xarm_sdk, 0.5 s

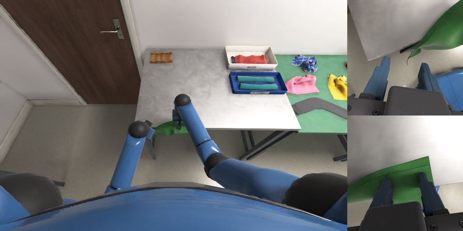R 510 -41 16, 1 0 -100, 1 -100 0, 44. L 449 140 70, 44 0 -90, -50 -83 -25, 48. Base. Head 0 60. Camera 96 0 830, 50 0 -87, 0 -100 0
right.set_servo_cartesian([509.6, -41.3, 16.0, 180.0, -0.3, 0.5])
right.set_gripper_position(399)
left.set_servo_cartesian([448.9, 139.8, 69.6, -164.3, -21.4, -37.0])
left.set_gripper_position(430)
base.move(0.0, 0.0, 0.0)
head.move(-0.1, 60.2)

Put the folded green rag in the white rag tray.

right.set_servo_cartesian([509.7, -41.4, 14.6, 180.1, -0.3, 0.5])
left.set_servo_cartesian([431.0, 136.2, 69.2, -149.3, -23.6, -55.8])
left.set_gripper_position(520)
base.move(-0.2, 0.0, 0.0)
